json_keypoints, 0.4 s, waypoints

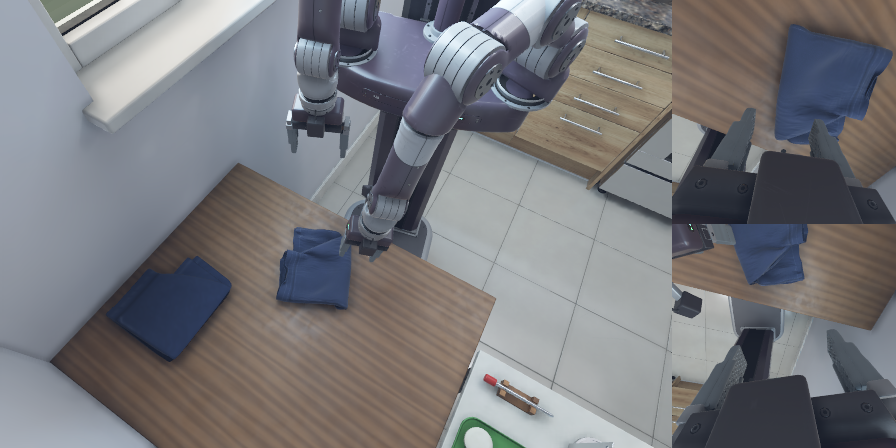R 279 -181 321, 0 0 -100, 21 -98 0, 94. L 395 -44 129, 4 -17 -98, 21 -96 18, 63. Base. Camera 807 15 957, -49 -14 -86, -32 95 3
{"right": {"points": [279.4, -181.5, 441.0, 266.8, -125.8, 321.0, 291.1, -237.1, 320.9]}, "left": {"points": [389.7, -23.0, 246.8, 403.9, -83.6, 136.1, 386.2, -3.9, 121.4]}, "base": [0.0, 0.0, 0.000]}

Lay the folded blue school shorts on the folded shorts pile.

{"right": {"points": [279.6, -181.7, 440.8, 267.0, -126.0, 320.9, 291.3, -237.3, 320.8]}, "left": {"points": [395.5, -44.0, 173.9, 411.2, -105.4, 63.9, 391.4, -26.4, 48.2]}, "base": [-0.2, 0.0, 0.000]}
